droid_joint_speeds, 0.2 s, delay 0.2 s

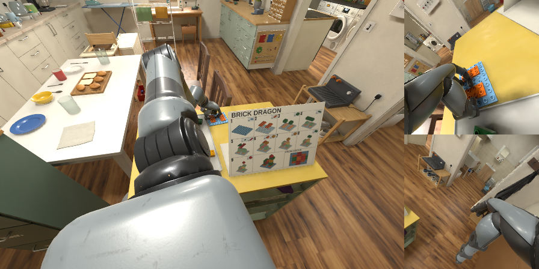R joints 86 42 -40 80 -122 99 -135, 617 -35 1320, 0 0 -100, 100 0 0, 96, tips 17 -13 122, 29 106 123, 6 107 125, -18 107 121. L joints 25 98 -96 73 47 24 59, 360 704 873, -2 0 -100, -99 -11 2, 14, tips 17 -24 109, 26 -65 109, 6 -45 63, -14 -42 56. Torso joints 759. Base. Head 71 49. Camera 75 73 1511, 21 62 -75, 95 -33 0

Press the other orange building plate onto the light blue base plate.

[0.03, -0.05, -0.02, -0.06, -0.02, -0.01, -0.01, 0.00, 0.000, 0.000, 0.000, 0.000, 0.000, 0.000, 0.000, 0.000, 0.000, 0.000, 0.000, 0.000, -0.05, -0.23, -0.02, -0.26, 0.04, 0.06, 0.00, 1.00, 0.000, 0.000, 0.000, 0.000, 0.000, 0.000, 0.000, 0.000, 0.000, 0.000, 0.000, 0.000, -0.001, 0.000, 0.000, 0.00, 0.00, 0.00]
